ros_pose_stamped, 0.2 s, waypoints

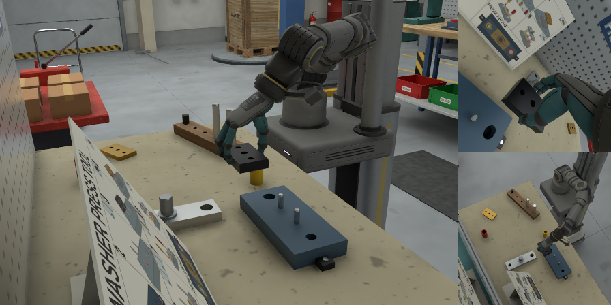R 432 412 132, 0 -10 -99, 100 -4 1, 50, tips 11 8 105, 20 70 105, 5 70 106. Base. Camera 722 1095 442, -33 -86 -38, -93 37 -3
pose: {position: {x: 0.4324, y: 0.4116, z: 0.1322}, orientation: {x: 0.719, y: 0.693, z: -0.034, w: 0.038}}
gripper: {position: 0.0499}
thumb: {thumb_x: 0.0113, thumb_y: 0.0076, thumb_z: 0.1046}
index: {index_x: 0.0198, index_y: 0.0699, index_z: 0.1055}
middle: {middle_x: 0.0048, middle_y: 0.0703, middle_z: 0.1057}
base: {forward: 0.0000, left: 0.0000, turn_left: 0.000}

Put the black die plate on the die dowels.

pose: {position: {x: 0.3981, y: 0.4627, z: 0.1199}, orientation: {x: 0.707, y: 0.706, z: -0.036, w: 0.036}}
gripper: {position: 0.0354}
thumb: {thumb_x: 0.0130, thumb_y: 0.0395, thumb_z: 0.0976}
index: {index_x: 0.0183, index_y: 0.0529, index_z: 0.1030}
middle: {middle_x: 0.0045, middle_y: 0.0542, middle_z: 0.1020}
base: {forward: 0.0001, left: 0.0000, turn_left: 0.000}
